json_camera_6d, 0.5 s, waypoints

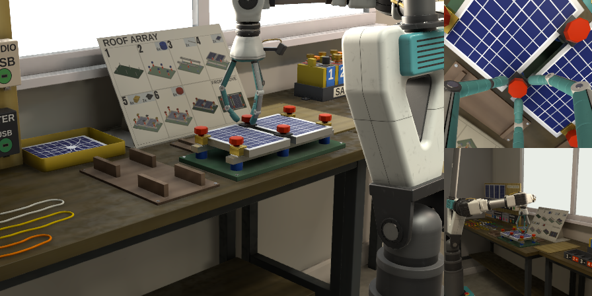R 63 -76 1831, 1 96 28, -55 24 -80, 37, tips 0 -25 199, 22 13 200, -21 13 200. Base. Camera 525, 0 -96 -29
{"arm": {"position": [0.063, -0.076, 1.831], "rotation": [0.834, 0.152, -0.530, -0.551, 0.239, -0.799], "gripper": 0.037, "thumb": [0.000, -0.025, 0.199], "index": [0.022, 0.013, 0.200], "middle": [-0.021, 0.013, 0.200]}, "base": [0.000, 0.000, 0.000]}

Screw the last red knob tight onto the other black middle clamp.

{"arm": {"position": [0.063, -0.076, 1.832], "rotation": [0.768, -0.188, 0.612, 0.640, 0.214, -0.738], "gripper": 0.038, "thumb": [0.000, -0.025, 0.200], "index": [0.022, 0.013, 0.200], "middle": [-0.022, 0.012, 0.200]}, "base": [0.000, 0.000, 0.000]}
